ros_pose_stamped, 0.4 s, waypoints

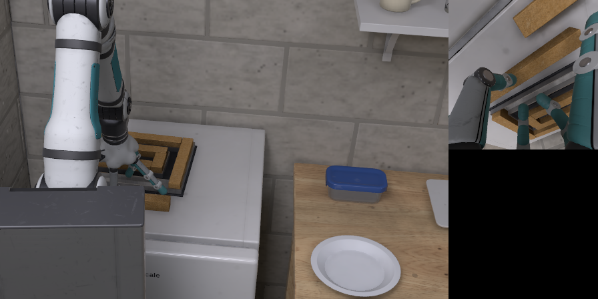R 502 -58 929, 22 -3 -98, 96 -15 22, 43, tips 0 -30 146, 111 -36 131, 18 24 147, -17 24 147, -113 -37 129. Base. Camera -1000 -148 2016, 83 -9 -55, -8 -100 5
pose: {position: {x: 0.5025, y: -0.0579, z: 0.9294}, orientation: {x: 0.753, y: 0.648, z: 0.074, w: 0.082}}
gripper: {position: 0.0434}
thumb: {thumb_x: 0.0000, thumb_y: -0.0297, thumb_z: 0.1462}
index: {index_x: 0.1110, index_y: -0.0360, index_z: 0.1310}
middle: {middle_x: 0.0176, middle_y: 0.0237, middle_z: 0.1466}
ring: {ring_x: -0.0173, ring_y: 0.0243, ring_z: 0.1469}
little: {little_x: -0.1130, little_y: -0.0365, little_z: 0.1290}
base: {forward: 0.0000, left: 0.0000, turn_left: 0.000}

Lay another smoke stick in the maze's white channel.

pose: {position: {x: 0.5068, y: -0.0582, z: 0.8814}, orientation: {x: 0.756, y: 0.651, z: 0.049, w: 0.051}}
gripper: {position: 0.0433}
thumb: {thumb_x: 0.0000, thumb_y: -0.0296, thumb_z: 0.1461}
index: {index_x: 0.1131, index_y: -0.0366, index_z: 0.1288}
middle: {middle_x: 0.0177, middle_y: 0.0240, middle_z: 0.1467}
ring: {ring_x: -0.0172, ring_y: 0.0242, ring_z: 0.1469}
little: {little_x: -0.1132, little_y: -0.0365, little_z: 0.1294}
base: {forward: -0.0001, left: 0.0000, turn_left: 0.000}
